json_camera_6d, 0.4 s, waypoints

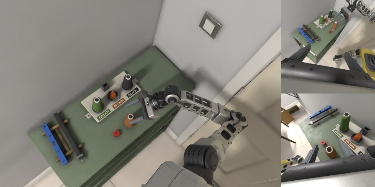R -42 87 1108, -80 39 46, -23 -90 37, 66. L -240 375 799, 23 -41 88, 94 33 -9, 110. Camera 1179, 10 -40 -91
{"right": {"position": [-0.042, 0.087, 1.108], "rotation": [-0.557, -0.188, -0.809, -0.233, -0.899, 0.370], "gripper": 0.066}, "left": {"position": [-0.240, 0.375, 0.799], "rotation": [0.258, -0.850, -0.459, 0.938, 0.334, -0.091], "gripper": 0.110}}

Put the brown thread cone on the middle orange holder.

{"right": {"position": [-0.046, 0.113, 1.164], "rotation": [-0.556, -0.180, -0.811, -0.249, -0.895, 0.369], "gripper": 0.066}, "left": {"position": [-0.240, 0.375, 0.799], "rotation": [0.257, -0.851, -0.459, 0.939, 0.332, -0.090], "gripper": 0.110}}
